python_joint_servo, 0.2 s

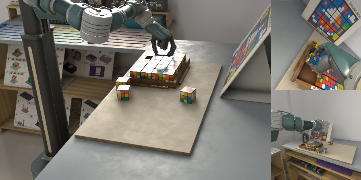R joints 77 26 -94 117 38 -87 91, 484 38 67, -1 0 -100, 100 4 -1, 38, tips 14 20 124, 23 73 125, 6 73 125, -10 43 56, -22 41 51. Torso joints 640. Base. Camera 942 -1360 657, -35 82 -46, 93 36 -6
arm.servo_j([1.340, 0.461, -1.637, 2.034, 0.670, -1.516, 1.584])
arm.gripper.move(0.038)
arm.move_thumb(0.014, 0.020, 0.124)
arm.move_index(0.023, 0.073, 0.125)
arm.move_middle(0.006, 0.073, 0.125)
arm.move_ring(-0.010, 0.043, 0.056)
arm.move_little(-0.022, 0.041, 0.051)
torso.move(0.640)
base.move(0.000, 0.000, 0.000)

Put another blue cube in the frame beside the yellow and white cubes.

arm.servo_j([1.330, 0.460, -1.644, 2.029, 0.656, -1.510, 1.587])
arm.gripper.move(0.023)
arm.move_thumb(0.014, 0.023, 0.124)
arm.move_index(0.023, 0.072, 0.125)
arm.move_middle(0.006, 0.072, 0.125)
arm.move_ring(-0.011, 0.042, 0.056)
arm.move_little(-0.021, 0.041, 0.051)
